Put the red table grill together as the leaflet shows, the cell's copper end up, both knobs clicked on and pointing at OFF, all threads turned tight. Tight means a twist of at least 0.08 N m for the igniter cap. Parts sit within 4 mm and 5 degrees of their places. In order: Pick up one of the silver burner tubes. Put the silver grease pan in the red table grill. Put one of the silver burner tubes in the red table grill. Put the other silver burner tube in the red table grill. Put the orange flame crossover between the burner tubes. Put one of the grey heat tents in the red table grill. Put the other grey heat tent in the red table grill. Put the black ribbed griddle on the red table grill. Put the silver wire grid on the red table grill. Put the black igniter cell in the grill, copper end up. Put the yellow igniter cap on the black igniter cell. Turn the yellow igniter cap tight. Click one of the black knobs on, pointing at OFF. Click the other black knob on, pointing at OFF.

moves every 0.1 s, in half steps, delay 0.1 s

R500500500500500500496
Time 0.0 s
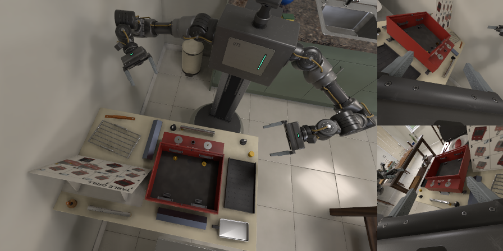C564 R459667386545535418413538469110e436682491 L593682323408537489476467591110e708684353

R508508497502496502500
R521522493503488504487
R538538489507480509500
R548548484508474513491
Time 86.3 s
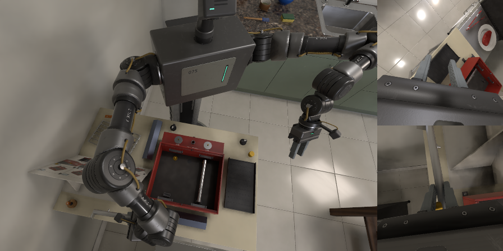C564 R454712247450585515509489599018e460615275 L612673303497581442415468460038e663601375

R608412521500496480500e529420524 L432506477504454549500
R615416528499496476500e523418529 L432504477504454549500
R623424533498496468500e506424529 L432504477506456549500
R631428536499498458500e483436526 L430504477506454549503
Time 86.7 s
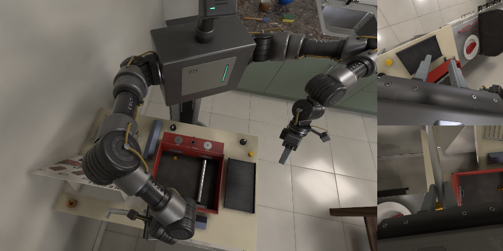C564 R476695251462592513505488599018e464599281 L599675299488581442445446436038e658601366

R636438539499500445500e445460517 L430502477504454549500
R634448537498502435500e418486508 L431502475504454549500
R623460531497506429500e397512499 L433502475504454549500
R614468526497508425500e392536495 L431504473504454549500
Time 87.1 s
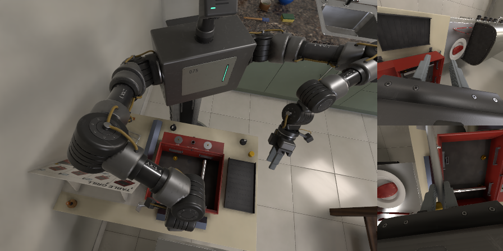C564 R502683258498599511501489599018e451594283 L586675294480578440488437423041e653602357

R604474525499508425500e392556493 L433504474504454547500
R596478524499508427500e400570494 L433504475504456547500
R592480522497508427500e406584494 L434500476504454549500
R586482519497510427500e414592497 L434502476504454549500
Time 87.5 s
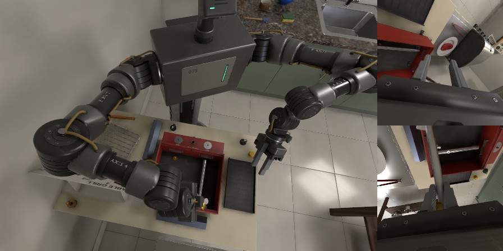C564 R523679263545589508501491600018e432606282 L572676289475572435532443424041e645604347

R578482518497510425500 L434502476504454549500
R570484517499510427500 L436504476504456547500
R559486513498510435500 L442502479505460543500
R547488510499510445500 L454502480504466537500
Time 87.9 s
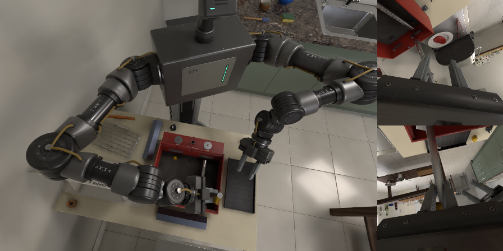C564 R538676267581558503503492600018e421626282 L560677284474566430570463439041e634606338

R535492506499508460500 L467500486503474529500
R524494505499506472500 L479500493502484518500
R512496501500504484500 L488500499501492510500
hold
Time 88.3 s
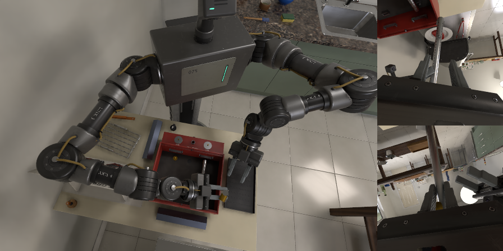C564 R545674268593536498505492600018e419637282 L553677281474563427584477450041e629606334

hold
hold
L496512483500504500500
L492526467502506500500
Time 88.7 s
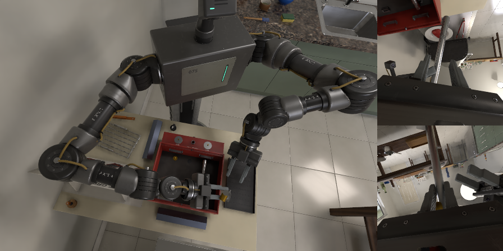C564 R545674268594535498505492599018e419637282 L553677281473563427584478451041e629608333

L488538454502508502500e511554489
L486538454502508502500e505552489
L485536460e499546488
L484530468e492538487
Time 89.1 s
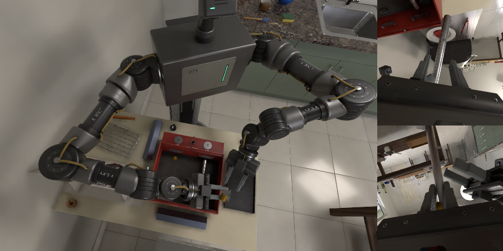C564 R545674268594535498506492599018e419637282 L550684273469564429582479446041e630618331

R500498502 L487524472e489526489
L489520476
L494512485
hold
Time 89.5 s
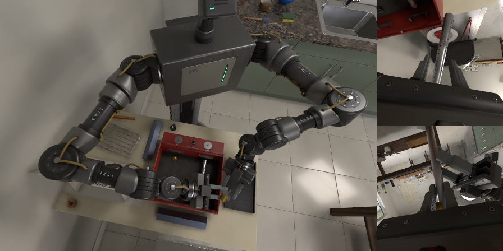C564 R545674268594535498506492599018e419637282 L548689267469563429582479446041e628622329

hold
L500500502500500500460
L500500502
hold
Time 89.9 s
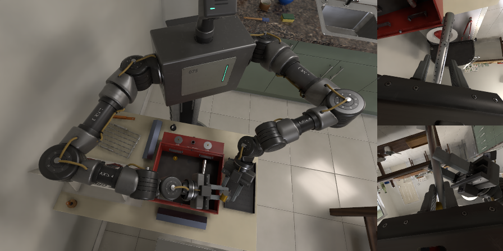C564 R545674268594535498506492599018e419637282 L548689267469563429582479446030e628622329

hold
hold
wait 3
R500500500500500500515
hold
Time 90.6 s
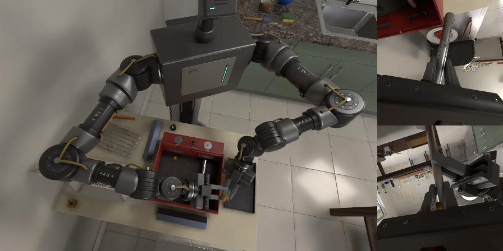C564 R545674268594535498506492599018e419637282 L548689267469563429582479446018e628622329

hold
hold
R490500503
R469498502
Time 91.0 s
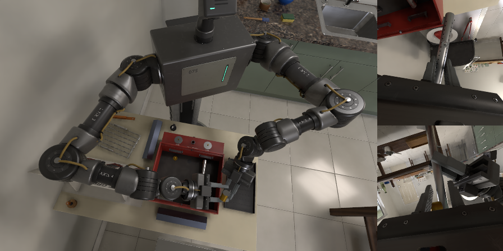C564 R544674268594535498506492599033e418637282 L548689267469564429582479446018e628622329

R451498504498498502500e457488521
R441498505495496507500
R447502507488490515500 L509496507500502498500
R467506510483482526500 L526494517501506494500
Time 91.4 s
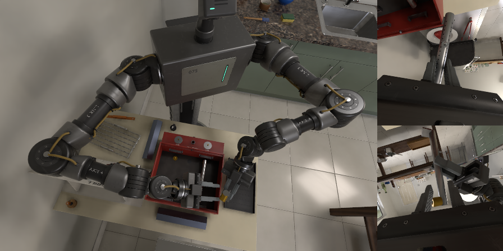C564 R534674269592539499503495600033e410634286 L548689267469564429581479446018e628622329

R489510511475476537500 L553490531503510490500
R505512511468470548500 L579488544506514485500
R513516512463466554500e584406474 L600482557509518479500e573456563
R513514512459462557500e604396477 L612480568511522473500e577444578
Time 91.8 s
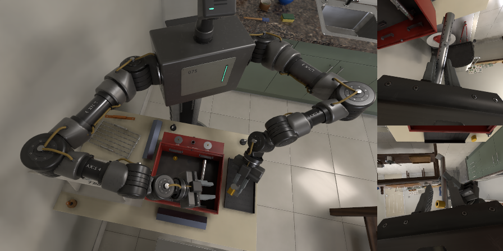C564 R533677271576564505482513598033e419620283 L561687275470569434574473438018e639617338

R507512511459464557500e615394484 L620480575514528466500e572442588
R505510509458464559500e626398493 L623480578515534458500e564444589
R505510507458464559500e636402505 L626480576518540452500e548442583
R507510505458462559500e647408516 L626480574521544446500e529440572
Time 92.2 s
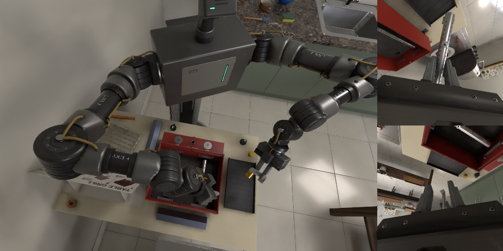C564 R534679272545589499451526583033e443601281 L585683289477582447549463421018e652606355

R508510503458462559500e652418529 L620484571523546442500e513440556
R506506503458464559500e656428540 L615484567524548440500e499442542
R506504503459464557500 L609482562524548440500e492446531
R506502503461464558500 L607480560522548440500e487450525
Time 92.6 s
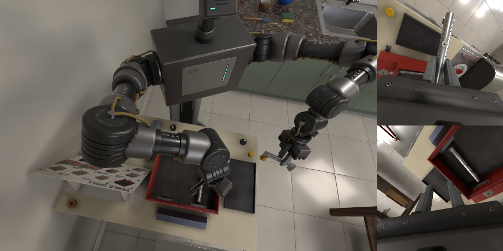C564 R535680273510597480423521561033e472587288 L608680303497594465506465407018e654596364

R508502501463466554500 L605480561522548440500
R508500501466470546500 L607480560522548440500
R508498501473476535500 L600480555521544444500e480460516
R504498500481484526500 L587480545518538450500e476452517
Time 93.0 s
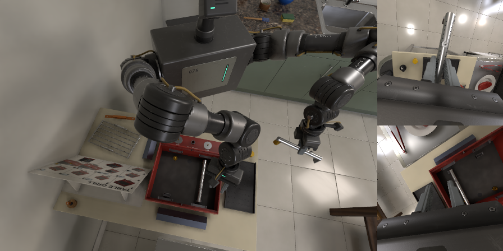C564 R537680273486590458408505540033e496583299 L629677314524593474466483408018e653588369

R500500500488490517500 L564482534515530460500e478462511
L543486524512522471500e489480507
L527492513506512483500e496492501
hold
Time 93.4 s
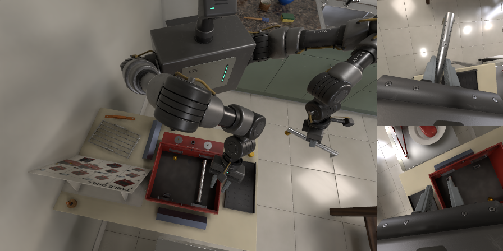C564 R537680273482586453407500536033e502583302 L639674319539589476449499414018e650583371

hold
hold
L500498500
hold
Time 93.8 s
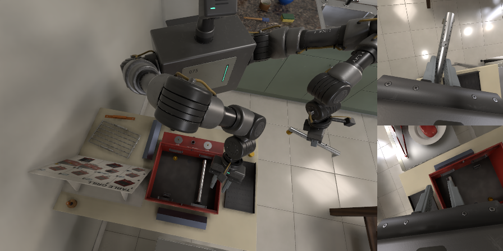C564 R537680273482586453407500536033e502583302 L640674319540588476449500414018e650583371

B500500496
B500500489
B500500480
L496498498 B500500471
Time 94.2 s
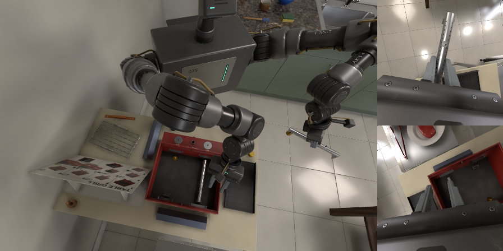C564 R534680272480586453408500538033e499583302 L638674316539588475447500415018e649583367

B500500463
R494500499 B500500456
L496498500 B500500449
B500500442
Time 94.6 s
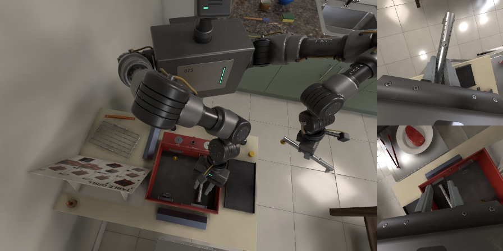C564 R516680271475586456413500550033e486583305 L625674301536588470437500423018e643583351

B500500436
R496500500 L496498500500502498500 B500500432
B500500427
B500500423
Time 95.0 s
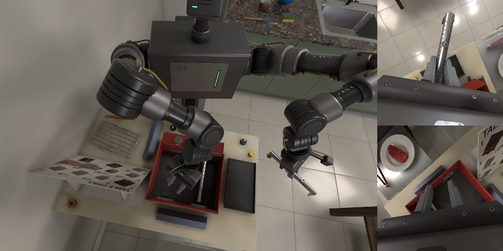C564 R489680273467586462425500566033e466583313 L602674281530588463422500437018e629583326

B500500419
B500500417
B500500415
B500500414
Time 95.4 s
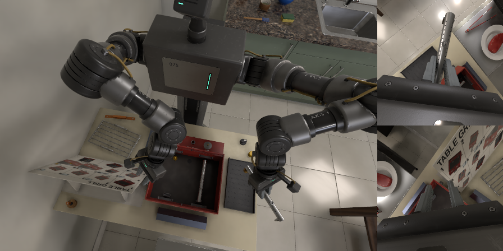C564 R458680283458586471443500582033e445583327 L569674264520588457409500458018e607583301

B500500415
B500500416
R500498502500502500500 B500500416
B500500419
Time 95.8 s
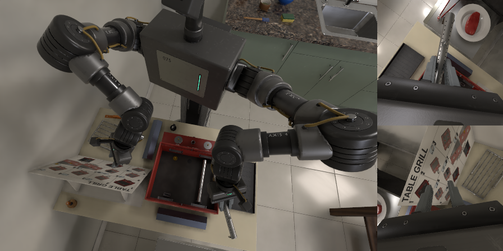C564 R429680301453586482465500594033e428583346 L533674255509588454402500482018e578583281

B500500423
B500500428
B500500432
B500500438
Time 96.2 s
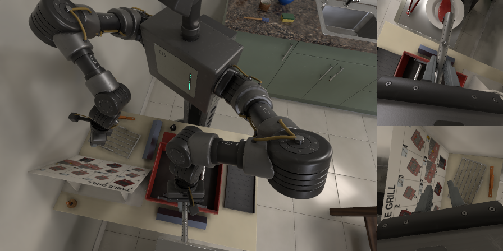C564 R409680322450586493487500599033e417583367 L499674254499588453400500503018e549583271

R502500500 B500500445
L502500500 B500500451
B500500458
R502498498 B500500466
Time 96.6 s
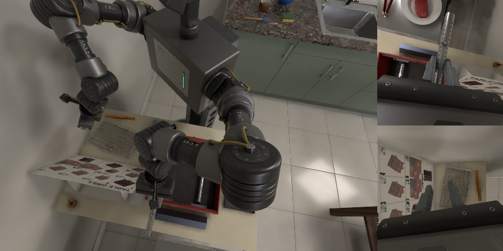C564 R398681338450586501501500600033e413583381 L477674258492588453402500518018e529583267

R502498498500498500500 L504498500 B500500474
B500500482
B500500490
R504500499 L502500498 B496500495
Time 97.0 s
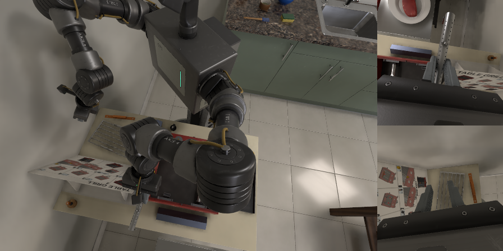C564 R394680345450586503506500600033e411583387 L469674261489588454403500524018e521583266

R502500498 L502500498 B486500494
R504498500 B471500488
B458501482
L510490513500498502500 B447501477
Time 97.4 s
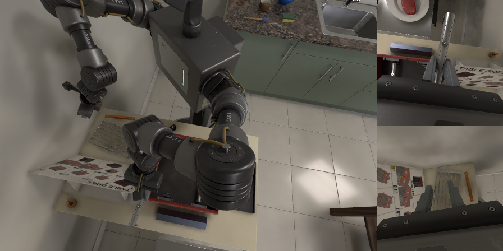C564 R400681354450587506510499600033e420583397 L472675267488588455404501527018e526583272

R508492513 B441501475
B440501474
B444501474
L495504493 B452501478
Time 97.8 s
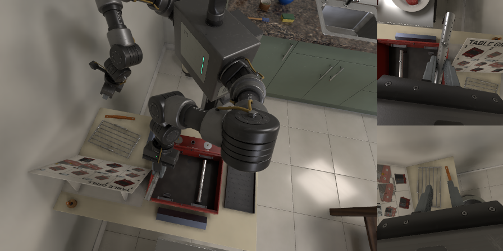C564 R419680378450586508517500599033e440583418 L484673287484588456406500533018e536583286

B463501484
B477500491
hold
R495504495 L495502495
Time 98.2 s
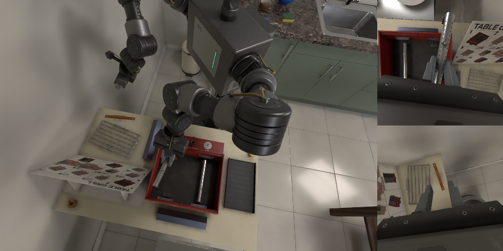C564 R427680388450586510520500598033e449583427 L489673294482588456407500536018e541583291

hold
hold
hold
hold
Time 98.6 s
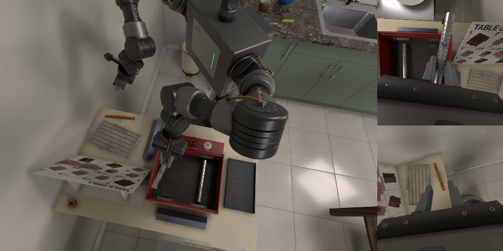C564 R425681386451586510520500598033e449583426 L488674292483588457407500536018e541583291

hold
hold
hold
hold
